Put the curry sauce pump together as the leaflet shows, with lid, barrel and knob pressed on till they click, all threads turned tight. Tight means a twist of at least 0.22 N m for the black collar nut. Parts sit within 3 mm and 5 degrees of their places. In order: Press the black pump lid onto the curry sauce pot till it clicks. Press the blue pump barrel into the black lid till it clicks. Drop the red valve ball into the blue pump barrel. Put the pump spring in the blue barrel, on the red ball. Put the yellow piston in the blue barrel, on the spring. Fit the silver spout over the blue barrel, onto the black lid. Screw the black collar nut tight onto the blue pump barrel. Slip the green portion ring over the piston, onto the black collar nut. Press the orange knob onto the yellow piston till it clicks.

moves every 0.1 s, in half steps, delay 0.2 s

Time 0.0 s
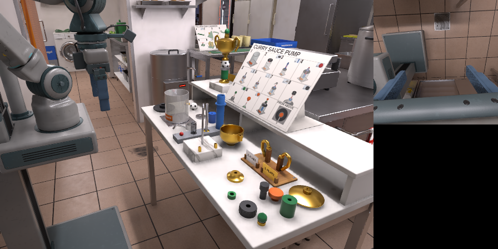C524 R447546399500600499544499410110e360473413

hold
B505500495
B516500484
B531499468
B545498453
R502500500 B554497445
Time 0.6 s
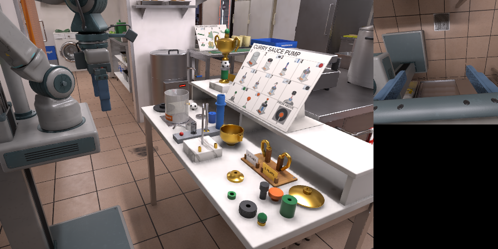C524 R449546398501600500540499408110e364474416

B557497444
B554497447
B546498454
B535499466
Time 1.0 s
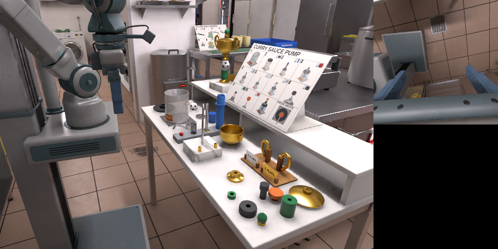C524 R461546394500600499524499403110e379474426

B520499482
hold
R498500500
R498500500
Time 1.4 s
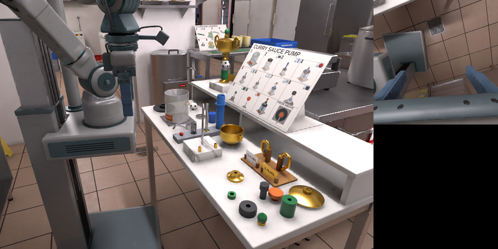C524 R465546392500600499517499401110e386474429

hold
hold
hold
R505504513500500500467 B500500500
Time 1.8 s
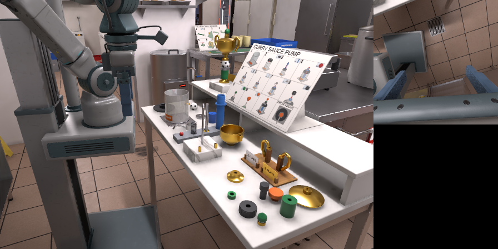C524 R465546392500600499517499401110e385473429

R514510532
R526516557500498500500
R536522580
R540526595500496500500
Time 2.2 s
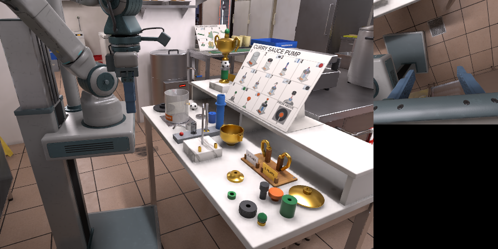C524 R468548399500600499518499402077e387472430

R539524602e528482514
R538522604500496500500e530482513
R536520605e535480518
R534518605502496500500e538480522
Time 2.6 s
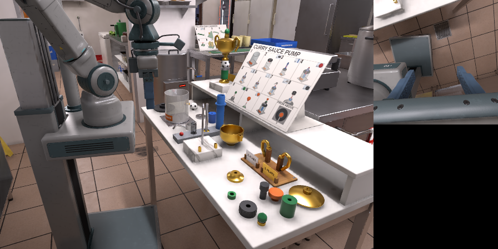C524 R476553420500600499520499402077e393467434

R532518605e541480523
R528516608502498500500e543480525
R526514609500496500500e546480528
R524512609e547480532
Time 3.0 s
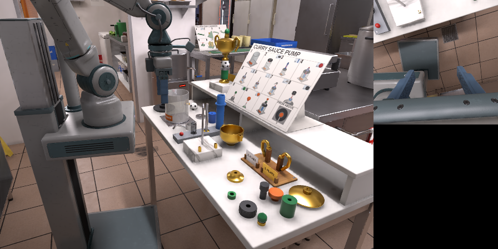C524 R483557444500600499522499402077e403463440

R521510610502496500500
R519508611
R517506611502496500500
R513506612
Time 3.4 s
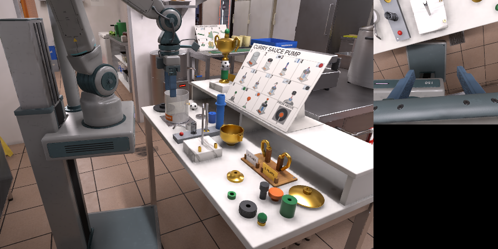C524 R487560467500600499525499403077e413458449

R511504613502496500500
R509504613
R507504614502496500500
R503504613
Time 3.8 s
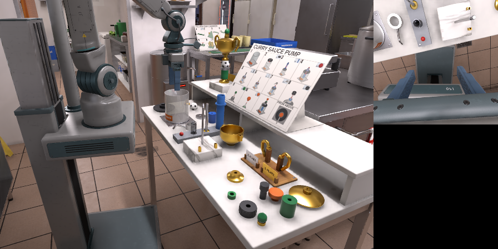C524 R489561492500600499527499404077e422455462

R499502614502496500500
R497502614502496500500
R493504615
R490506613502496500500
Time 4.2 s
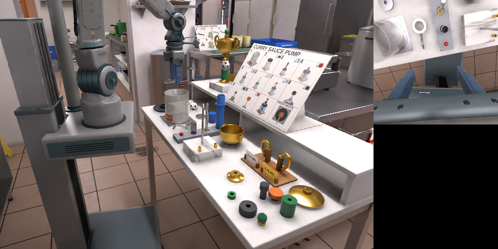C524 R489562516500600499530499404077e427455477

R486508612
R484510611500496500500e504512577
R481512609e501516580
R479514608502496500500e500518576
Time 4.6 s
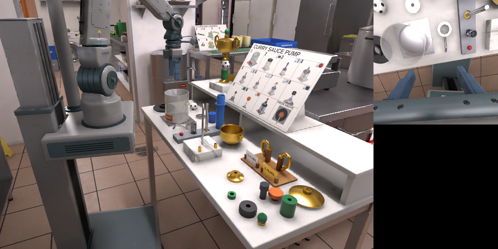C524 R486564541500600499532499405077e430457493

R476520607
R474526605502496500500
R472534604
R471542600502496500500
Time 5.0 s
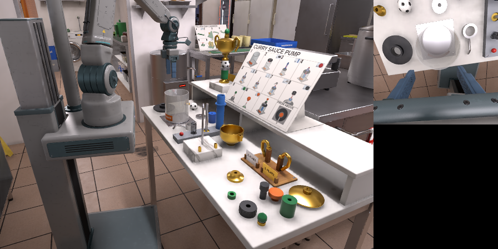C524 R480569564500600499534500406077e430462510

R471552593
R473564583500498500500
R475576574500496500500
R477588559
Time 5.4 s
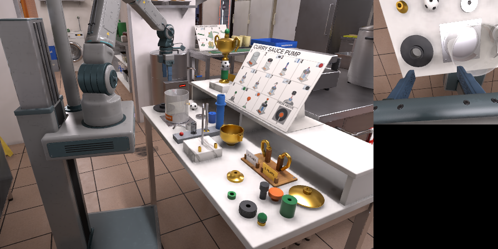C524 R474580584500600499536499407077e431471527

R482598545502496500500e501558565
R489600530e506558560
R492596518502498500500e512552551
R498572507502498500500
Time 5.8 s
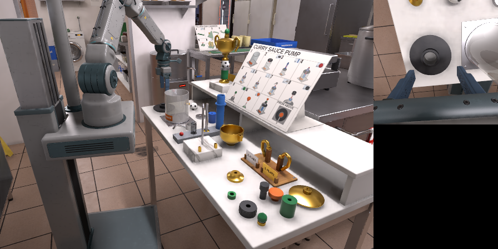C524 R470601595500600499539499408077e431483542

R500546502
R502520500
hold
hold
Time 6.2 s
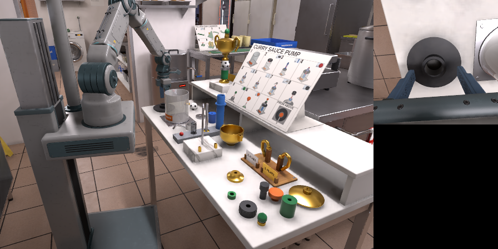C524 R469612596500600500540500408077e434489547

hold
hold
R496510501
R492524502
R493536504
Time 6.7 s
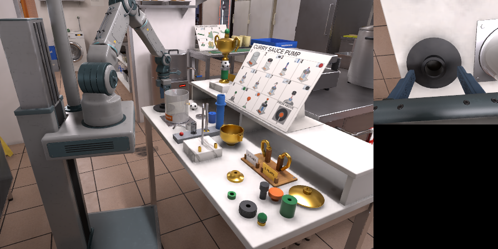C524 R469613596500600500540500408077e434490547

R495540503
R498534500
R500524500
R500512500
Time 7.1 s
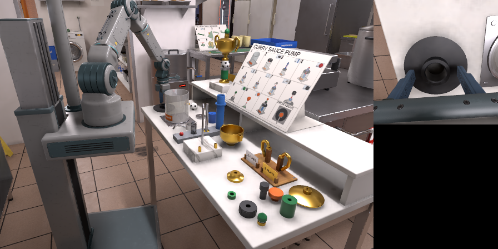C524 R468621597500600500540500408077e435494551

hold
hold
R500498500500500500460
R500498500500500500460
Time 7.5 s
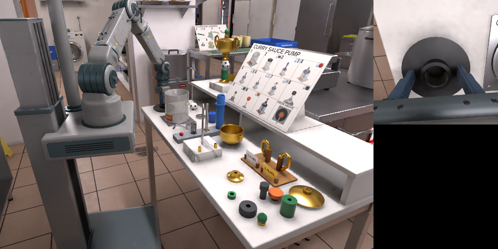C524 R468622597500600500540500408077e435495552

R500498500500500500460
R500500500500500500490
R500500500500500500490
R500500500500500500490
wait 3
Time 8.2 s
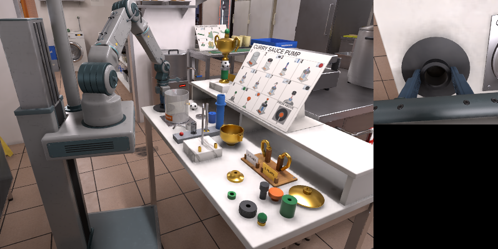C524 R468622597500600500540500408053e435495552

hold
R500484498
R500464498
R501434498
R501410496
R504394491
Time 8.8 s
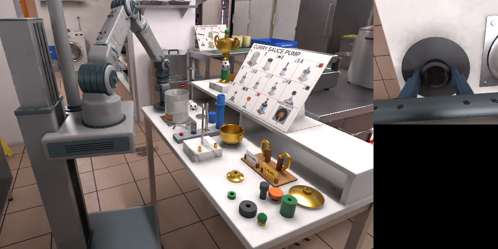C524 R468615597500600500540500408053e434491548

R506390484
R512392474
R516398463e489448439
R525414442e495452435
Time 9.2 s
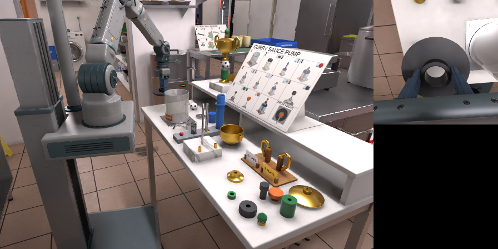C524 R469592593501600500540500408052e431478536

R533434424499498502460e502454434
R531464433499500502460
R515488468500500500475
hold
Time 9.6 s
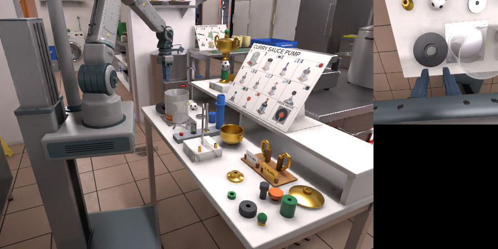C524 R476577580500600500540501408000e431468523

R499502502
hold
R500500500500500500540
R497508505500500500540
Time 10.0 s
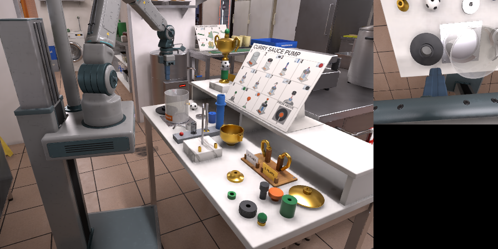C524 R476577579500600500540500408000e431468523

R495522512500500500540
R490544525500500500540
R486564536
R488584534
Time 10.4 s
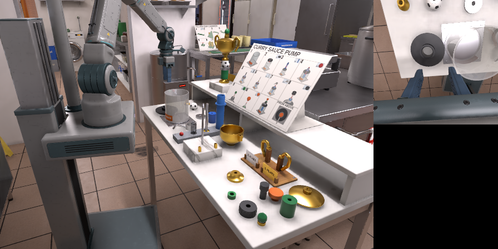C524 R475582582500600500540500408076e431471527

R491596523
R497598511
R499594502
R500572498
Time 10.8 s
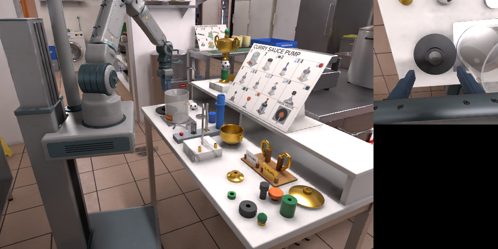C524 R473602587500600500540500408077e434481539

R500546498500500500500
R500520500
R500506500
hold
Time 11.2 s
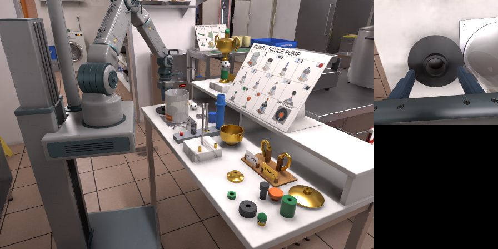C524 R472613587500600500540500408077e437487544

hold
R500510500
R500522500
R500530500
R500534500
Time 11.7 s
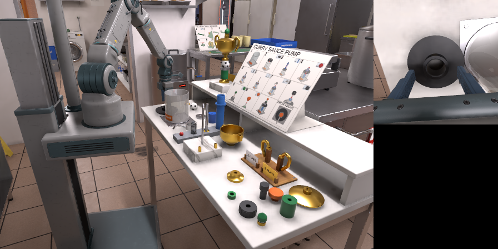C524 R472615587500600500540500408077e438488545

R500530500
R500520500
R500510498
hold
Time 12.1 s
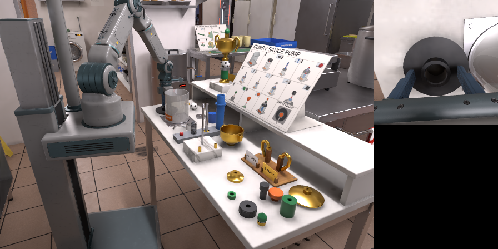C524 R472622587500600500540500408077e440492548

hold
R500498500500500500460
R500498500500500500460
R500500500500500500460
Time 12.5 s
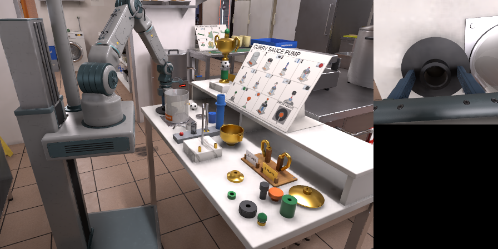C524 R472622587500600500540500408074e440492548

R502500500500500500490
R500500500500500500490
R500500500500500500490
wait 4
R500484500
R500464500e483480488
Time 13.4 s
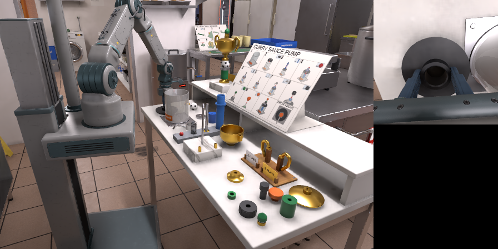C524 R472622587500600500540500408052e440492548

R500434498
R500410498
R502394500
R500390500
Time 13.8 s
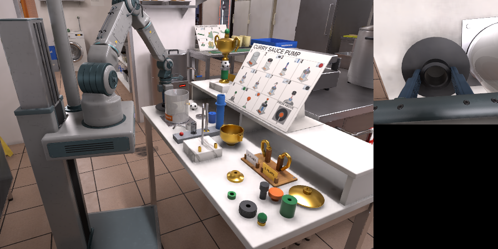C524 R472612587500600500540500408052e436484542

R503390495
R507392486
R516400465
R526414446
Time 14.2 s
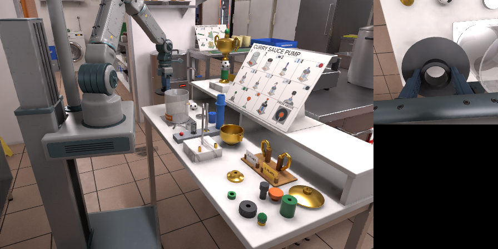C524 R473588586500600500540500408052e431473530

R535448424
R542482410e507474451
R543512407
R539528416
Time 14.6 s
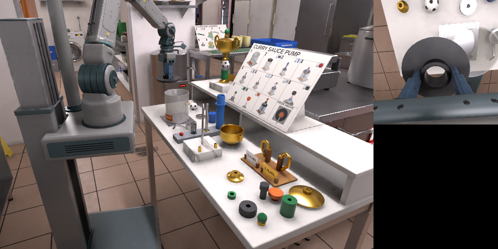C524 R479574573500600500540500408052e432465517

R529530440
R518522463
R506512484
hold
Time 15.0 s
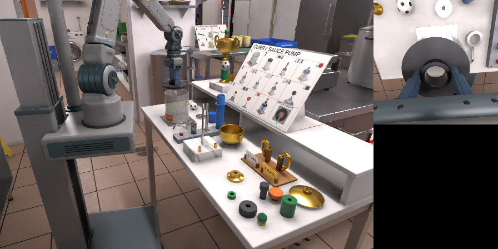C524 R487579558500600500540500408052e435464513

hold
R500498500
R502500500
R505506505
R507512511
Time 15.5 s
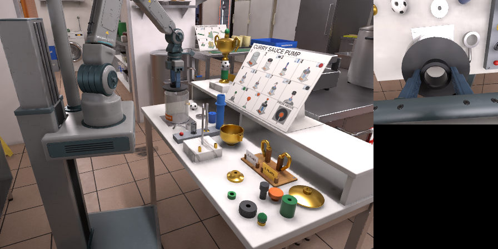C524 R487580556500600500540500408052e436464514

R507518511
R506522507
R503524503
R500524502
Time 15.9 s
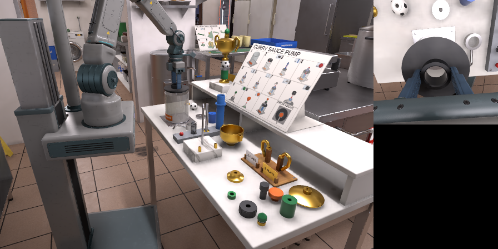C524 R488583558500600500540500408052e437466517

R500522500
R502520500
R502528500
R502534500
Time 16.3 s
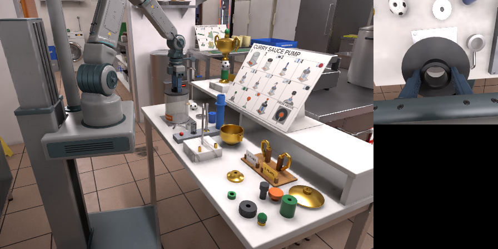C524 R488586559500600500540500408052e439467519

R502534501
hold
hold
R502516500
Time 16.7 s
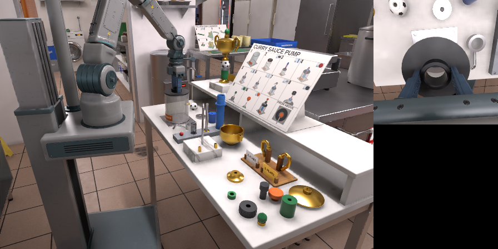C524 R488587559500600500540500408053e439468520

R500500500
R500496498
hold
hold
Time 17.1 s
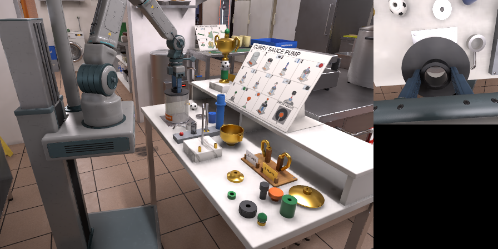C524 R488587559500600500540500408052e438467519

R501496498500502500514
hold
R500496500500500500500
hold
R498494500
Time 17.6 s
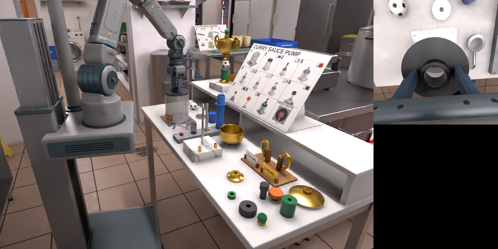C524 R489586558500600500539500408066e438467518

R500482498
R503462497
R507440494
R522432482500500500485
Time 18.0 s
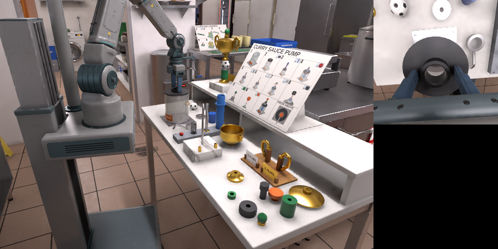C524 R488583558500600500540500408066e437465516

R545440464
R564456450
R573474443e520500491
R578488440
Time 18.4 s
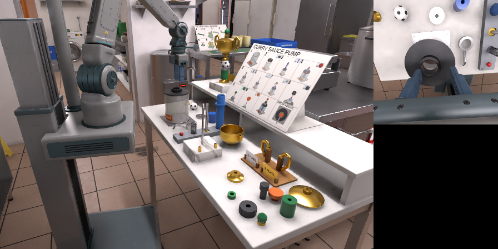C524 R495570553500600500540500408051e438462508

R580500439
R580506438
R578510438
R578516438
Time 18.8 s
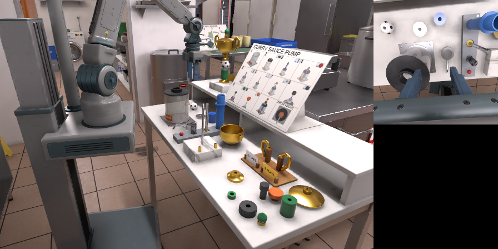C524 R512568540500600500540500408051e445464508

R580520438
R574520441
R569520446
R555518456
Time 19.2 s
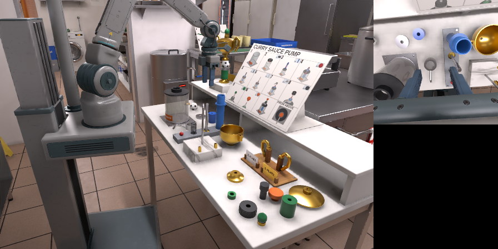C524 R529572527500600500540500408051e457469509

R538514470
R519508485
R507502494
hold
